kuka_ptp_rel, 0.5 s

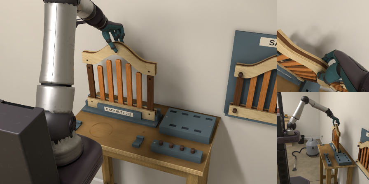R joints -10 32 7 83 130 -44 -140, 658 62 1153, -2 -39 -92, 100 -4 0, 25, tips 16 25 124, 24 65 126, 7 65 125, -10 42 56, -22 41 51. Torso joints 783. Base. Camera -539 -475 1761, 79 29 -54, 34 -94 -2

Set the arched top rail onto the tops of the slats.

PTP_REL {A1 -0.19, A2 0.55, A3 -0.30, A4 0.58, A5 -0.78, A6 0.82, A7 1.16}
GRIP(10.6)
